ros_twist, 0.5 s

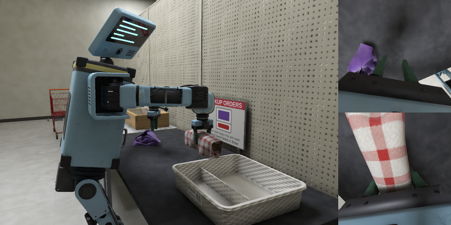R 524 -96 952, 0 0 -100, 100 -5 0, 68. L 387 293 961, -1 -1 -100, -72 -69 1, 42. Base. Camera -167 -1201 1319, 40 90 -16, 91 -41 -1

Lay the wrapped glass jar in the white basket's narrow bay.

right_twist: {linear: {x: -0.084, y: -0.184, z: 0.014}, angular: {x: 0.01, y: 0.01, z: 0.02}}
right_gripper: {position: 0.053}
left_twist: {linear: {x: 0.000, y: 0.000, z: 0.000}, angular: {x: 0.00, y: 0.00, z: 0.00}}
left_gripper: {position: 0.042}
cmd_vel: {linear: {x: 0.000, y: 0.000}, angular: {z: 0.000}}
